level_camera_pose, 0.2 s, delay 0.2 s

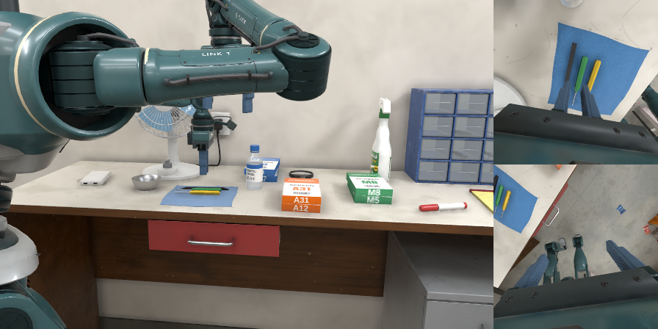R -42 75 905, 0 100 0, 72 0 -69, 110. L -126 296 1248, 0 100 -1, -5 -1 -100, 21. Base. Camera 469, 0 22 98, 100 -1 0
R490519476500600500572500431110 L469574562500600499495499400021 B500500500

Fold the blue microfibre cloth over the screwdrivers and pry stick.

L467576575
